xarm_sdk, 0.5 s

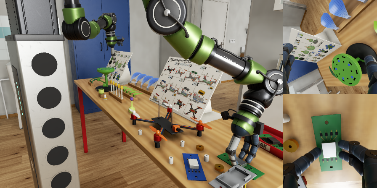R 307 -473 802, 0 0 -100, 99 -16 0, 31, tips 0 -24 146, 12 23 147, -12 23 146. L 482 493 1065, 59 41 -70, -58 -39 -72, 126, tips 0 75 145, 12 -74 147, -12 -74 147. Base. Camera -231 -680 1148, 59 76 -27, 79 -62 -1
right.set_servo_cartesian([307.3, -473.3, 801.9, 179.7, -0.1, 80.8])
right.set_gripper_position(207)
right.move_thumb(0.0, -24.4, 145.6)
right.move_index(11.5, 23.4, 146.7)
right.move_middle(-11.5, 23.4, 146.3)
left.set_servo_cartesian([482.1, 493.4, 1065.1, -134.2, 0.2, -55.6])
left.set_gripper_position(850)
left.move_thumb(0.0, 75.2, 145.4)
left.move_index(11.5, -74.1, 146.5)
left.move_middle(-11.5, -74.1, 146.5)
base.move(0.0, 0.0, 0.0)

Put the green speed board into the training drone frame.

right.set_servo_cartesian([306.7, -473.3, 801.3, 179.9, -0.1, 80.8])
right.set_gripper_position(50)
right.move_thumb(0.0, -13.2, 143.4)
right.move_index(11.5, 14.0, 145.0)
right.move_middle(-11.5, 15.9, 145.2)
left.set_servo_cartesian([482.0, 493.7, 1065.0, -134.2, 0.2, -55.6])
